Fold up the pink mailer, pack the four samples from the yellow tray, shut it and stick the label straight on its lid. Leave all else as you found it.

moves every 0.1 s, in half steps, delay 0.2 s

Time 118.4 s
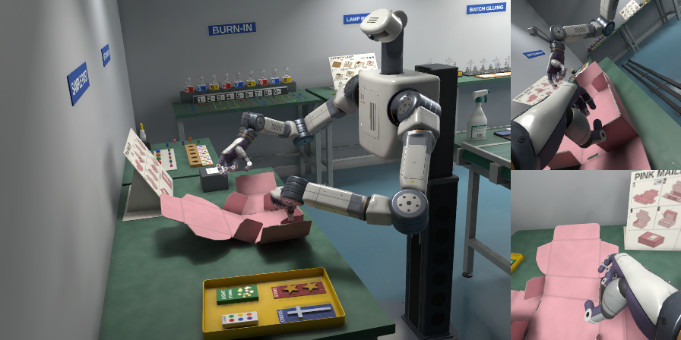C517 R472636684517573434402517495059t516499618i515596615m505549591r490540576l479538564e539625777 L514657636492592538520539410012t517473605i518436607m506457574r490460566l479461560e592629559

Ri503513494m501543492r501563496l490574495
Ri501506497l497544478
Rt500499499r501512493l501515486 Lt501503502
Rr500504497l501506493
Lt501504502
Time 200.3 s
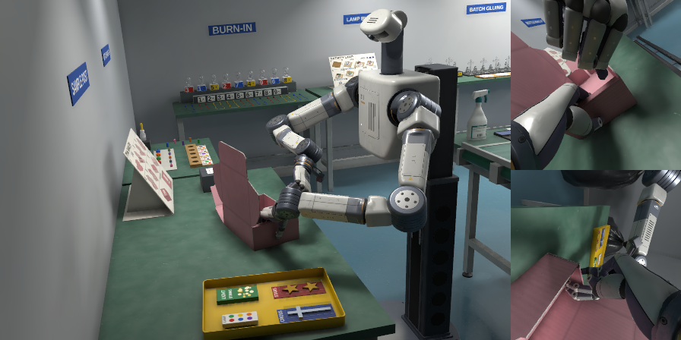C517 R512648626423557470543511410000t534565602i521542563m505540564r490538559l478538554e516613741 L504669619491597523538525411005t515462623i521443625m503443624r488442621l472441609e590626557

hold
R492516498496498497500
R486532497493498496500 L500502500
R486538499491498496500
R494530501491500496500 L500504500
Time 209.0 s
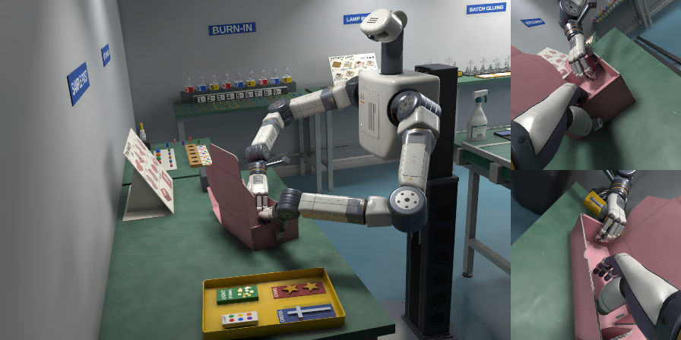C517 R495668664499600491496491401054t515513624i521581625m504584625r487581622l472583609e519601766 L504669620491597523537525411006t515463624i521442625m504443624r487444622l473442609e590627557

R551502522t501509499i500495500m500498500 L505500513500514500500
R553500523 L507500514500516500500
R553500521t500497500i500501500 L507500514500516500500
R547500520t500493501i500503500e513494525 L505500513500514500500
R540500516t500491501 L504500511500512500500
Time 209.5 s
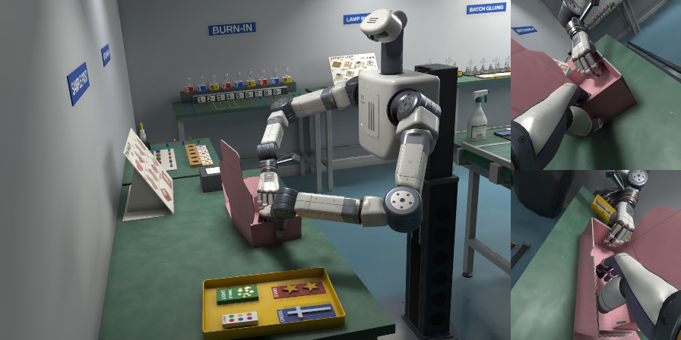C517 R505669669499600491496491400042t515521624i521576625m504580625r487580622l472582609e522601773 L505669622494597524527524407006t514464624i521443625m504443624r487443622l472441609e588627558

R532500515 L502500509500508500500
R522500511 L503500507500506500500t501494499i500502499r500501500
R513498509t501498499
R497482504
R486460499t501500499 Lr500502499
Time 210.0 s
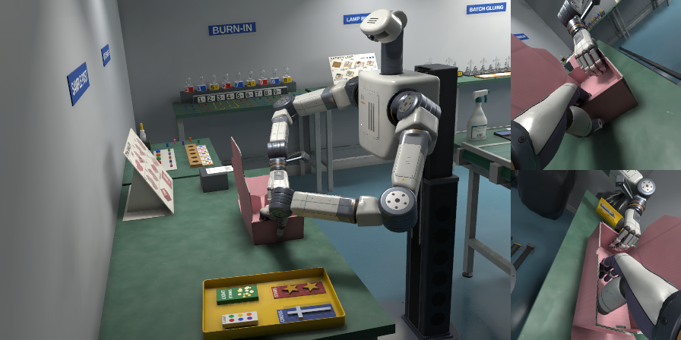C517 R514669672500600491496491400052t515512625i521579625m504579625r487580622l472582609e525600778 L506669625496597524519524405007t514465624i521443624m504443624r487442623l472440609e585628560

R478424496t500501500 Lt502494498
R482408496t500502500
R490428498t500502500
hold
hold
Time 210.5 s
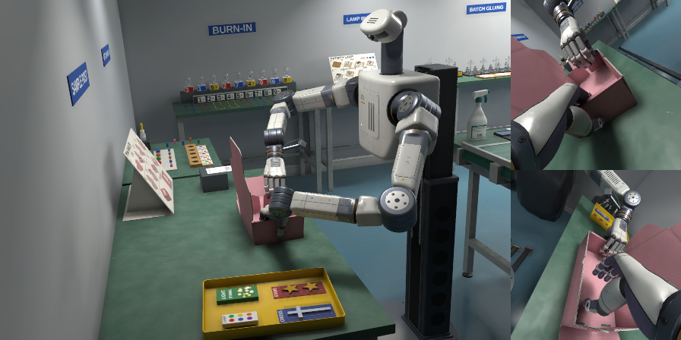C517 R510654672499600491496491401052t515513624i521579625m504579625r487580622l472582609e525595779 L506669625496597524519524405007t515464624i521443625m504443624r487443622l472440609e585628560

hold
hold
hold
R497458504500498500500 Lt500497500i500501500m500501500r500501500l500501500
R491422513e503458515 Lt500501500i500501500m500501500r500501500l501500500
R474414540496492499500 Lt500502500i500498500m500498500r500498500l500498500
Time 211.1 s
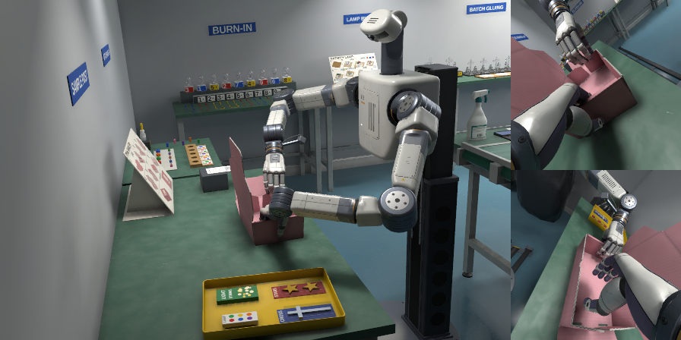C517 R510652672499600491496491401051t515514624i521579625m504579625r487580622l472582609e524593780 L506669625496597524519524405007t515464624i521443625m504443624r487443622l472441609e585628560

R458444569494486499500 Lt500504500i500496500m500495500r500495500l500497500
R443472591492482498500 Lt500510500i500488500m500488500r500488499l500491500
R440486596490480498500 Lt500511500i500489500m500488500r501490499l500491500
R440494598490480498500 Lr501491500l500491500
R440494596492480500500 Ll500494500
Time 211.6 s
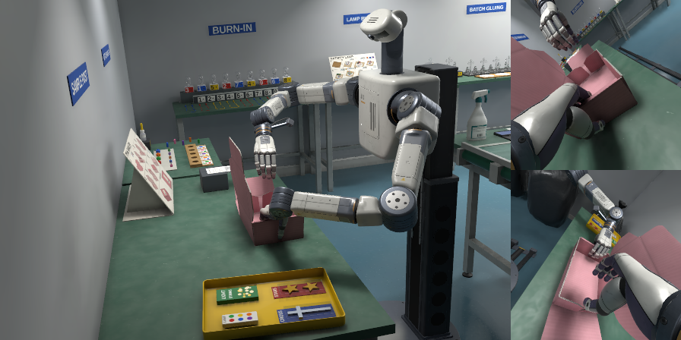C517 R502638685501599487505487401051t515514624i521579625m504579625r487580622l472582609e530587788 L506669625496597524520524405023t515472624i521434625m503434625r487434622l473434610e585627560

R438494598492480500500
R443494591492480500500e510498510 Lr500499500
R461498562494486499500e502498502
Li500499501
hold
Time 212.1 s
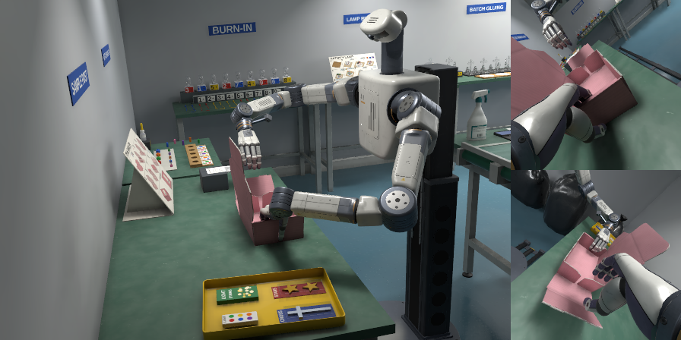C517 R488636708504598479521479405051t515514624i521579625m504579625r487580622l472582609e537589795 L506669625496597524520524405034t515478624i521430625m503429625r488428622l473427609e585628560

hold
hold
R493516525 L500454500498498500500
R486532548498500500500 L498408502496498499500
R483542566 L493380513490496500500e471450480
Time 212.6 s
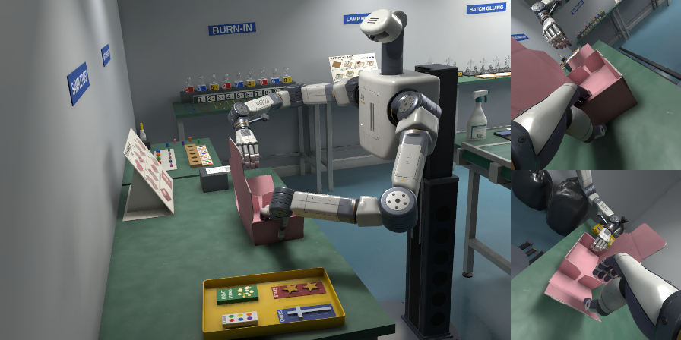C517 R487636709505598479522479405051t515514624i521579625m504579625r487580622l472582609e537589795 L506669625496597524520524405034t515478624i521428626m503429625r488428622l473427609e585628560

R485542564496500499500 L493392535484496497500e452452494
R485542562 L484432570475498493500
R486546560496500499500 L476480597469500492500
R486554548494500499500 L480542592471500492500
R489562533490500498500 L485584566476500495500
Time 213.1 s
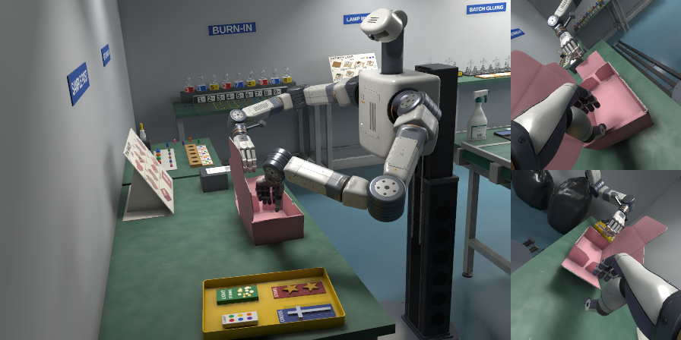C517 R483646724505597477522477405051t515514624i521579625m504579625r487580622l472582609e540591797 L504647633498599511523511403034t515478624i521428626m503429625r488428622l473427609e576618558

R498566502486500497500 L493614535482500496500
R504560478484500497500 L496616520488500498500
R507542475489500496500 L498596508
L499568504
L500534500
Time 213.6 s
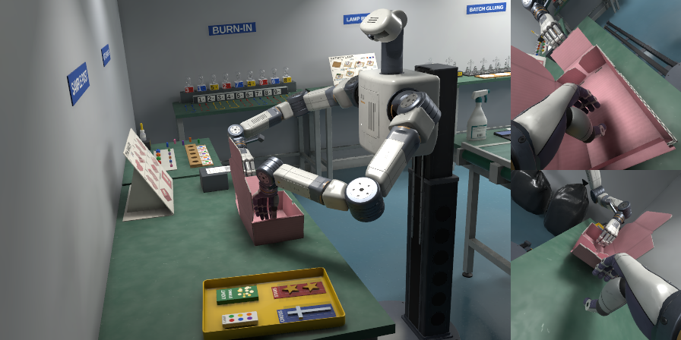C517 R482660726507594467522467408051t515514624i521579625m504579625r487580622l472582609e540598795 L501668644502600494523494403034t515478624i521428626m503429625r488428622l473426609e565624571

hold
hold
hold
Li501498500
Li501497500
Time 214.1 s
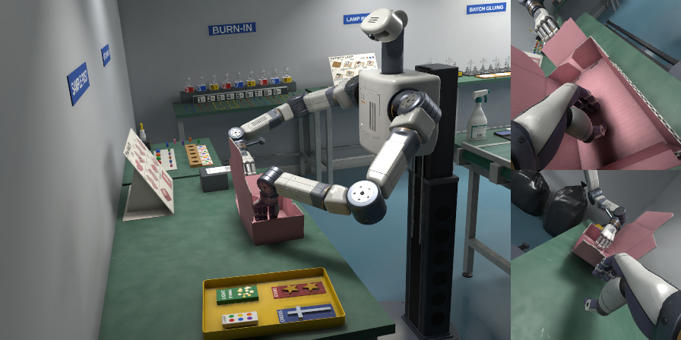C517 R483661726508594466521466409051t515514624i521579625m504579625r487580622l472582609e540600795 L501673645501600495523495403033t515478624i521430625m503429625r488428622l473426609e566627573

R502490490496500499500
R506472473488500498500e498494502 Lm501500501
R510456449482500496500e496496499 Li500496501
R513448433480500496500e495496497
R518450420482500496500
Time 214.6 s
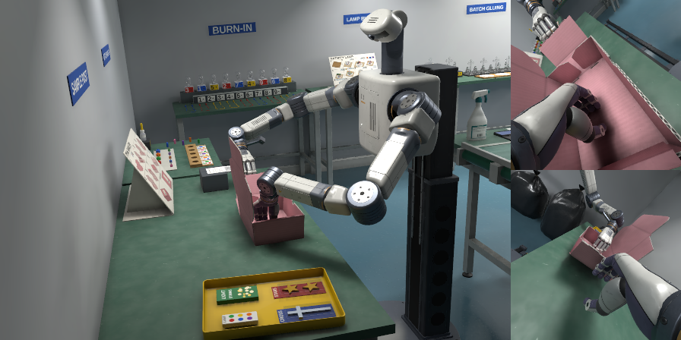C517 R484658722509592462521461410051t515514624i521579625m504579625r487580622l472582609e540600795 L501674645501600495523495403033t515478624i522430625m504429625r488428622l473426609e566627573

R520456412484500497500 Li499496501
R521468406
R521478404500500500500m499501500e476500479
R519490404508500502500e471496474
R519502406512500502500e464494466 Li500495501
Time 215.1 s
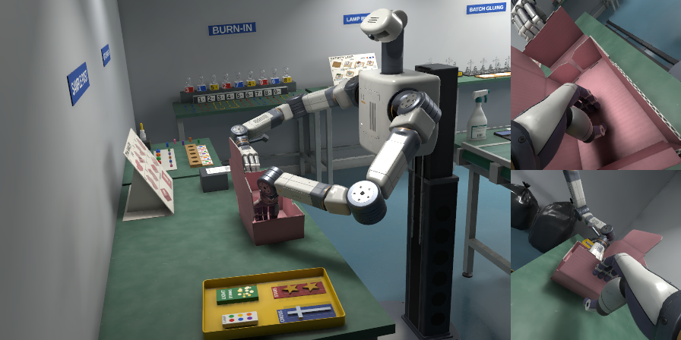C517 R488647702511587452520451415050t515514624i521579625m504579625r487580622l472582609e538600793 L501674645501600495523495403034t515478624i521430625m504429625r488428622l473426609e566627573

R516512422514500503500
R511518445512500502500i500501500
R507526467510500502500
R505536475i500502500 Lm499499500
R504544478504500501500
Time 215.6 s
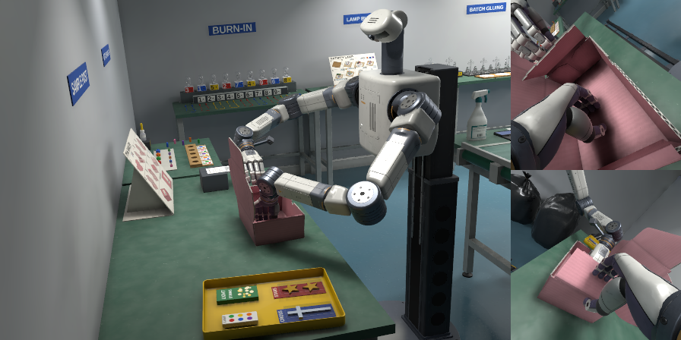C517 R492649684509591461521460411050t515514624i521578625m503580625r487580622l472582609e531599786 L501673645501600495523495403034t515478624i521429625m504429625r488428622l473426609e566627573

R503550484506500501500m501500500
R502540492506500501500 Li500495502
Ri500499500
R498508500
Rm500500501 Lm501500500
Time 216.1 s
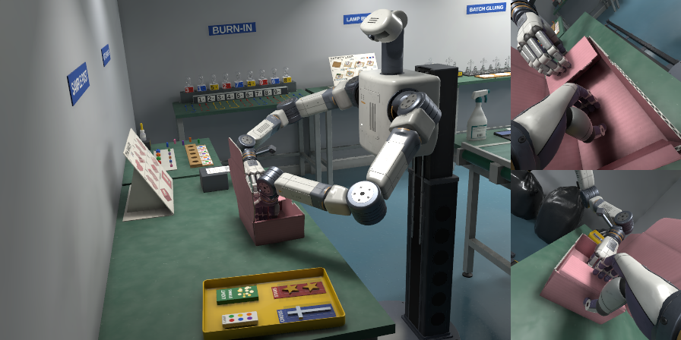C517 R493658680508593464521463409051t515514624i521580625m504579625r487580622l472582609e529603781 L501673645501600495523495403034t515478624i521429626m503428625r488428622l473426609e566627573

hold
Rt500502501i500498500m500501501r500497500l500497500 Li501494500
R498508502t500505500i500495500r500495500l500494500
R498518502t499500500r500494500
R498526502502500500500t500502500i500499500m500498499
